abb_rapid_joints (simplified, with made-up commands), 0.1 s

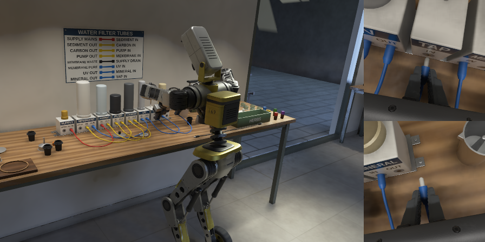R joints 104 52 -124 114 -125 59 -95, 496 -250 63, 49 -9 -87, -18 -98 0, 13. L joints 86 -7 -108 65 -116 61 -106, 548 -107 39, 49 -8 -87, -17 -98 0, 13. Torso joints 375. Base. Camera -1009 1350 727, 64 -70 -31, -72 -69 7
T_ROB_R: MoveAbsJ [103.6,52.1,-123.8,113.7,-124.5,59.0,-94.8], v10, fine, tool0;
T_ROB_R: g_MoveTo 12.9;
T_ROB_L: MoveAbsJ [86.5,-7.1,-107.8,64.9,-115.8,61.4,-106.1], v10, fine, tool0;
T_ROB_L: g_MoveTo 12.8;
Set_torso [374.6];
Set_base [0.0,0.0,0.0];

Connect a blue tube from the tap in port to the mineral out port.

T_ROB_R: g_MoveTo 0.0;
T_ROB_L: MoveAbsJ [86.5,-7.3,-107.7,64.2,-115.5,61.3,-106.7], v30, fine, tool0;
T_ROB_L: g_MoveTo 0.0;
